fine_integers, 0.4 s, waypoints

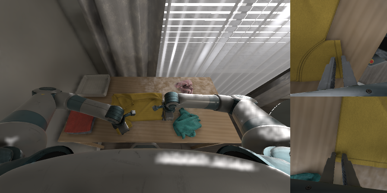R 380 -138 779, 0 0 -100, 100 5 0, 16. L 300 142 778, 0 0 -100, -84 -54 0, 16. Base. Head 0 57. Camera 124 0 1470, 54 0 -84, 0 -100 0
37982,-13813,77859,21645,22743,3,1645,30002,14216,77806,27580,-15034,-8,1592,0,0,0,-15,9994

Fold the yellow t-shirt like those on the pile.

37973,-13811,77553,21640,22745,17,1645,29984,14206,77508,27576,-15029,-4,1592,-2,-4,-2,-6,9994
